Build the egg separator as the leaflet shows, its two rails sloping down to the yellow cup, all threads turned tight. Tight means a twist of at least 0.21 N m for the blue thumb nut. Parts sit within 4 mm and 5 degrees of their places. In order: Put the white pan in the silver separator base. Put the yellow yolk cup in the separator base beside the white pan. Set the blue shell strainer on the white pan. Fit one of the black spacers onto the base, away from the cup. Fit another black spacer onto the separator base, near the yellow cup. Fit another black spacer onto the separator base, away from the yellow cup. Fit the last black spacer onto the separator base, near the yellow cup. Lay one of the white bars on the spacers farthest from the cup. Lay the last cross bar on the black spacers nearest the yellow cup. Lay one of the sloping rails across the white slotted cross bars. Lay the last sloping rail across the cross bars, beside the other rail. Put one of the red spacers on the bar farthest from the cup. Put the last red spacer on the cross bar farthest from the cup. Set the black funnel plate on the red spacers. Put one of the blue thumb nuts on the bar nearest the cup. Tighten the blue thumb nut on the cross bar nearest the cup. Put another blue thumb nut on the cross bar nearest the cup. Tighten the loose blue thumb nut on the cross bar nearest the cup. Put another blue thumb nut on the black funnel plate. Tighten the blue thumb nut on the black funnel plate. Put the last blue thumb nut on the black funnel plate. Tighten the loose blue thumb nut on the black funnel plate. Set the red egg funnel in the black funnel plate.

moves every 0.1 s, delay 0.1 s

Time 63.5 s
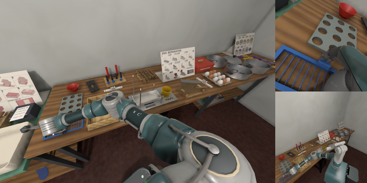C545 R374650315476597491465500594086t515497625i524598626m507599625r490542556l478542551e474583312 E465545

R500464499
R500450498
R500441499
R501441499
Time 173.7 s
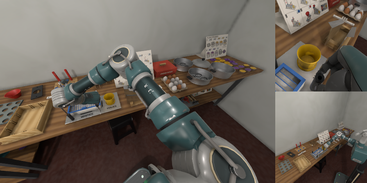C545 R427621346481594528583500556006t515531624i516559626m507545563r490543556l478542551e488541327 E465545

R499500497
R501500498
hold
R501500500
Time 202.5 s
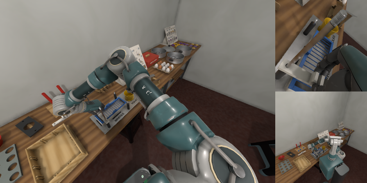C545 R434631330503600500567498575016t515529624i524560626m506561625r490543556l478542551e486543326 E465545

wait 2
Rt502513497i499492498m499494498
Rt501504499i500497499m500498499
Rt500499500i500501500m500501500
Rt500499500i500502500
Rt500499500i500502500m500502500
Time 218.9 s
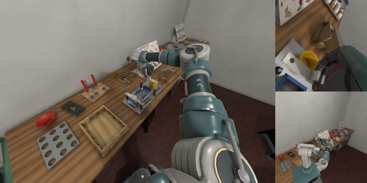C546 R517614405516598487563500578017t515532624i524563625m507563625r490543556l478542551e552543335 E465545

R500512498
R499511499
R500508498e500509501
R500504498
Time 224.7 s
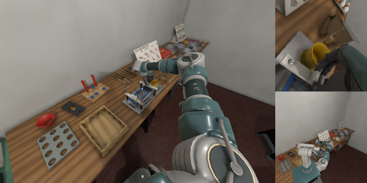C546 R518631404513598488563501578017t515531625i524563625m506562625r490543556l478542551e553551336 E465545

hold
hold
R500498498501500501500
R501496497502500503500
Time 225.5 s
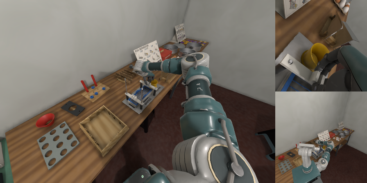C546 R518629403509599492563501578017t515531625i524563625m506562625r490543556l478542551e557551335 E465545

hold
R499500500
R501500500
hold
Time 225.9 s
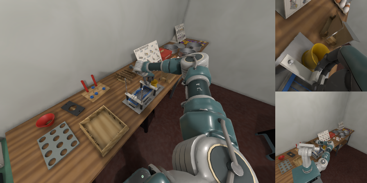C546 R518630404509599492563501578017t515531625i524563625m506562625r490543556l478542551e556551335 E465545

R502500498
R502500497
hold
R500500498
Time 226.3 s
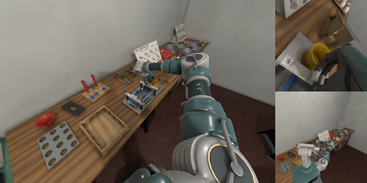C546 R519630403509599492563501578017t515531625i524563625m506562625r490543556l478542551e557551335 E465545

R499501498
hold
hold
R500500499
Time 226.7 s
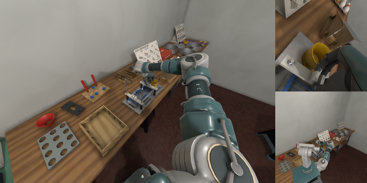C546 R519631403509599492563501578017t515531625i524563625m506562624r490543556l478542551e557551335 E465545

hold
hold
R500498498501500502500
R501496498502500503500
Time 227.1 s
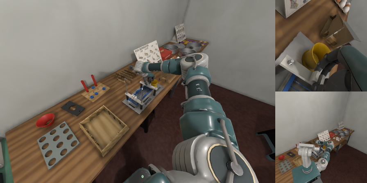C546 R519631403509599492563501578017t515531625i524563625m506562624r490543556l478542551e556551335 E465545

R501494498503500504500
hold
R499499500
R498501499
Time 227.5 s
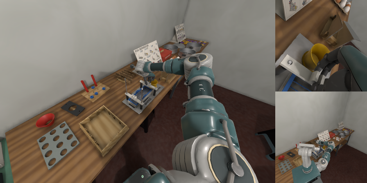C546 R519629403505600494563501578017t515530625i524562625m506562624r490543556l478542551e559551334 E465545

hold
R500501497
R501500497
R502499497
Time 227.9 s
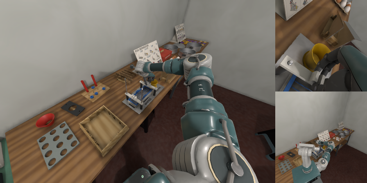C546 R518630403505600494563501578017t515531625i524562625m506562624r490543556l478542551e559551334 E465545

R502499499
R501499500
R500500500
R499501500
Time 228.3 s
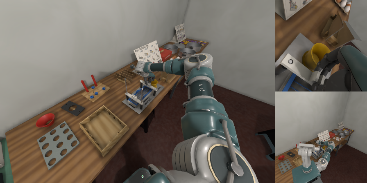C546 R519630403505600494563501578017t515530625i524562625m506562625r490543556l478542551e560551334 E465545

R499502499
hold
hold
R499499499500500499500
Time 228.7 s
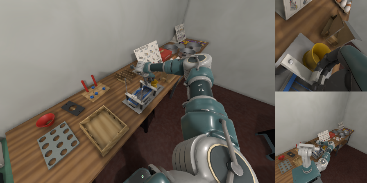C545 R519631404505600494563501578017t515530625i524562625m506562625r490543556l478542551e559551334 E465545

R499497499498500497500
R499495499497500495500
hold
R500497498
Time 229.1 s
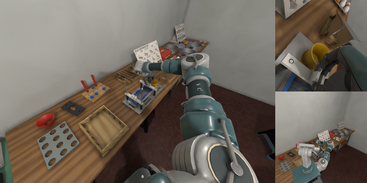C546 R519630403510599491563501578017t515530625i524562625m506562625r490543556l478542551e557551335 E465545

R500500497
R499500497
R498500498
R497499499
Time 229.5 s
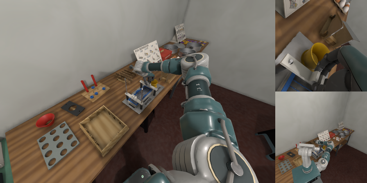C546 R519630403510599491563501578017t515530625i524562625m506562625r490543556l478542551e556551335 E465545

R498499500
R500499501
R501500501
R501500500
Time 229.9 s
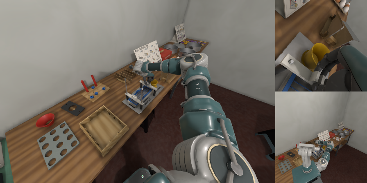C546 R518630404510599491563501578017t515530625i524562625m506562625r490543556l478542551e556551335 E465545

R501500499
R500501498
hold
hold
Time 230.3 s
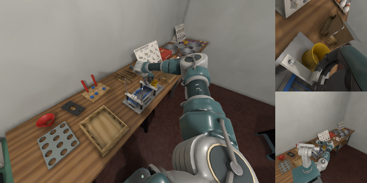C546 R518631404510599491563501578017t515530625i524562625m506562625r490543556l478542551e556551335 E465545

R500499498
hold
hold
R500501498
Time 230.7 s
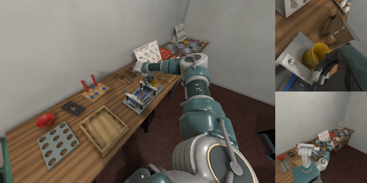C546 R518631404510599491563501578017t515530625i524562625m506562625r490543556l478542551e556551335 E465545

R500503498
R501503498
hold
hold
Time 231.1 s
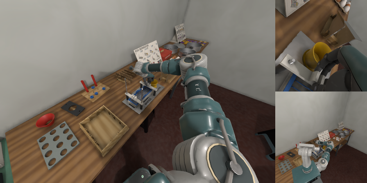C546 R519632403510599491563501578017t515530625i524562625m506562625r490543556l478542551e556552335 E465545

Rt501514496i499496498m499493497
Rt500505499i500499499m500498499
Rt500499500i500501500m500501500
Rt500499500i500501500
Rt500498500i500502500m500502500
Rt500498500i500502500m500502500
Rt500494499i500506500m500506500r500499501l500499501
Rt500492499i500507500m500508500r500499502l501498504
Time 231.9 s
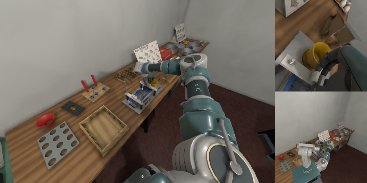C546 R519632403510599491563501578022t515527625i524565625m506565625r490543556l478542551e556552335 E465545

Rt500494499r500498506l500499503
Rt500498500r500499504l501498505
Ri500501500l500500503
Rr500500505l500500503
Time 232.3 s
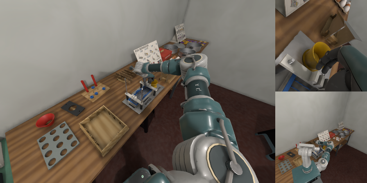C546 R519632403510599491563501578037t515520624i524572625m506572625r490540560l478540555e556552335 E465545

Rl500500502
R499497499r500500504
R499493499
R499482498l501500501
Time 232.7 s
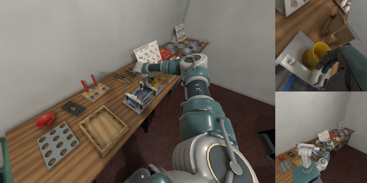C546 R519632403510599491563501578036t515521624i524572625m506573625r490540565l478540558e556552335 E465545

R500472497
R500465498l501499501
R500467498499500500500
R500478498
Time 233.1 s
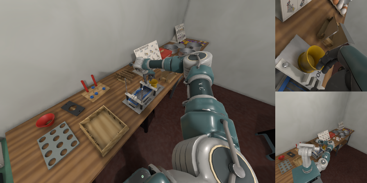C546 R519623403510599492563500578036t515521624i524572625m506573625r490540566l479540559e558548334 E465545

R500491499
hold
hold
hold
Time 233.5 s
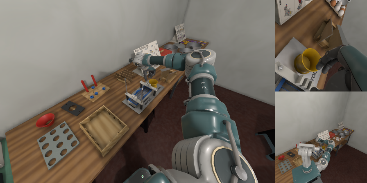C546 R519617404510599491563501578036t515521624i524572625m506573625r490540566l479539559e559547334 E465545

R495491487496494503500
R491483476492489506500e517492492
R490478470490486508500
R490479470490485508500
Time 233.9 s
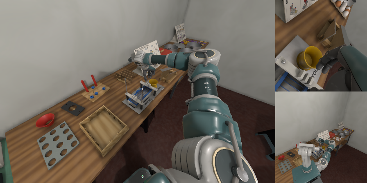C546 R517614399507599486557507582036t515521624i524572625m506573625r490540566l479539559e563545332 E465545

R489479470490485507500
R489479471490485507500
R489479471489486507500
R489479471489486508500
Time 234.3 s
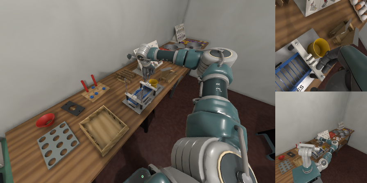C546 R512606387501597474537524590036t515521624i524572625m506573625r490540566l479539559e570543328 E465545

R488479470489485508500
R489480470489485508500
R489479471490486507500
R489479471490486507500
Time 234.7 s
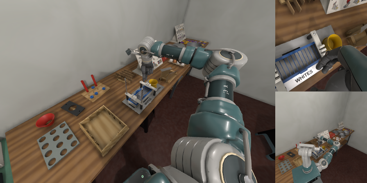C546 R508597375498591460515540590036t515521624i524572625m506573625r490540566l479539559e575543325 E465545

R488479470489486508500
R488480470489485508500
R488480471490485508500
R488479471490486507500e500495499
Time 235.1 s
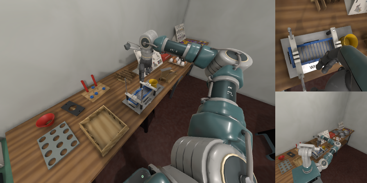C545 R504589363499584446493553584036t515521624i524572625m506573625r490540566l479539559e577543324 E465545

R488479471489486507500
R488479470489485507500
R488480470489485508500
R488480470490486508500
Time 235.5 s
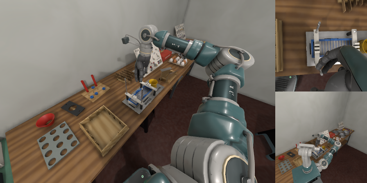C545 R499581352503576435471563572036t515521624i524572625m506573625r490540566l479539559e576541324 E465545

R488480470490486507500
R488481472490487507500
R492488482493491505500
R497495492
